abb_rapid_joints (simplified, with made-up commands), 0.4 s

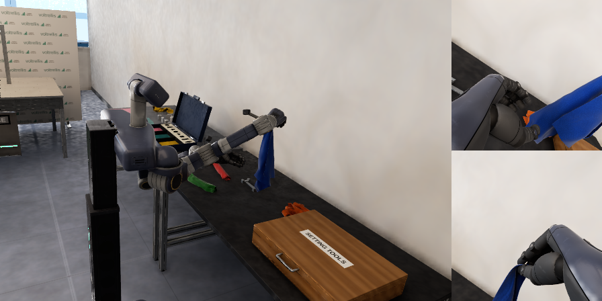R joints -34 91 52 77 -2 -85 -33, 653 -30 1341, 45 62 -65, 68 23 69, 0, tips 14 40 125, 21 51 126, 4 48 126, -13 47 121, -28 48 110. L joints 53 30 -64 111 24 -40 85, 580 106 1091, 52 -82 -24, -85 -52 -6, 36, tips 15 -22 125, 21 -72 125, 4 -72 125, -13 -73 121, -27 -75 109. Torso joints 597. Base. Camera -288 -1385 1799, 43 83 -35, 90 -43 8
T_ROB_R: MoveAbsJ [-34.1,90.7,52.0,77.1,-1.5,-85.2,-33.3], v10, fine, tool0;
T_ROB_R: g_MoveTo 0.0;
T_ROB_R: Set_thumb [14.4,40.0,125.0];
T_ROB_R: Set_index [21.1,50.8,125.7];
T_ROB_R: Set_middle [4.0,47.7,125.9];
T_ROB_R: Set_ring [-12.6,47.0,121.2];
T_ROB_R: Set_little [-28.0,48.4,109.5];
T_ROB_L: MoveAbsJ [53.2,29.7,-64.3,110.8,23.9,-39.6,85.3], v10, fine, tool0;
T_ROB_L: g_MoveTo 35.6;
T_ROB_L: Set_thumb [15.2,-21.6,124.7];
T_ROB_L: Set_index [21.2,-72.1,125.1];
T_ROB_L: Set_middle [4.1,-72.3,125.2];
T_ROB_L: Set_ring [-12.9,-72.9,121.2];
T_ROB_L: Set_little [-27.4,-75.1,108.9];
Set_torso [597.4];
Set_base [0.0,0.0,0.0];

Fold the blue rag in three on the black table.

T_ROB_R: MoveAbsJ [-30.3,92.5,53.9,71.9,2.8,-89.7,-36.1], v60, fine, tool0;
T_ROB_R: Set_thumb [17.6,62.9,115.4];
T_ROB_R: Set_index [19.6,37.1,119.9];
T_ROB_R: Set_middle [4.7,40.8,122.2];
T_ROB_R: Set_ring [-12.5,47.2,121.6];
T_ROB_R: Set_little [-27.9,48.4,109.5];
T_ROB_L: MoveAbsJ [49.4,32.0,-62.7,107.6,25.6,-37.9,87.0], v50, fine, tool0;
T_ROB_L: g_MoveTo 35.5;
T_ROB_L: Set_thumb [15.3,-21.3,124.7];
T_ROB_L: Set_index [21.2,-71.6,125.3];
T_ROB_L: Set_middle [4.1,-72.5,125.3];
T_ROB_L: Set_ring [-12.9,-72.7,121.1];
T_ROB_L: Set_little [-27.3,-74.7,108.9];
Set_base [0.0,0.2,0.0];
